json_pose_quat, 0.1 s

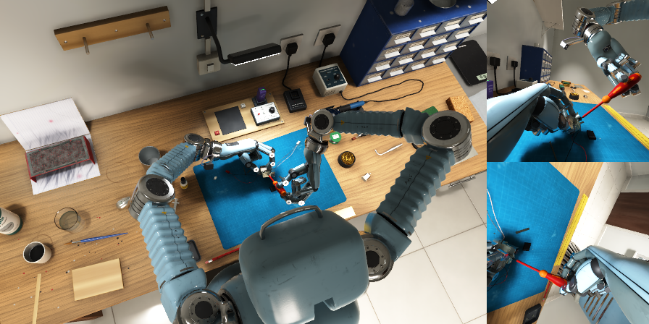R 332 -144 150, 5 93 -37, -75 -21 -63, 15, tips 16 72 126, 25 103 127, 7 103 126, -10 65 57, -22 62 51. L 445 -136 52, -72 -28 -64, -19 96 -20, 16, tips 14 -73 127, 27 -104 127, 8 -107 127, -9 -64 58, -22 -62 51. Camera 100 156 1187, 32 -19 -93, -34 -94 8
{"right": {"position": [0.332, -0.144, 0.150], "rotation": [0.521, -0.748, 0.353, 0.214], "gripper": 0.015, "thumb": [0.016, 0.072, 0.126], "index": [0.025, 0.103, 0.127], "middle": [0.007, 0.103, 0.126], "ring": [-0.010, 0.065, 0.057], "little": [-0.022, 0.062, 0.051]}, "left": {"position": [0.445, -0.136, 0.052], "rotation": [0.405, 0.048, -0.903, 0.134], "gripper": 0.016, "thumb": [0.014, -0.073, 0.127], "index": [0.027, -0.104, 0.127], "middle": [0.008, -0.107, 0.127], "ring": [-0.009, -0.064, 0.058], "little": [-0.022, -0.062, 0.051]}}

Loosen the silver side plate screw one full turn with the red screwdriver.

{"right": {"position": [0.331, -0.143, 0.148], "rotation": [0.572, -0.697, 0.384, 0.197], "gripper": 0.001, "thumb": [0.018, 0.085, 0.121], "index": [0.023, 0.093, 0.124], "middle": [0.006, 0.095, 0.124], "little": [-0.021, 0.062, 0.051]}, "left": {"position": [0.443, -0.136, 0.049], "rotation": [0.405, 0.049, -0.904, 0.132], "gripper": 0.002, "thumb": [0.017, -0.088, 0.121], "index": [0.025, -0.094, 0.125], "middle": [0.007, -0.095, 0.125], "ring": [-0.010, -0.064, 0.058], "little": [-0.021, -0.062, 0.051]}}
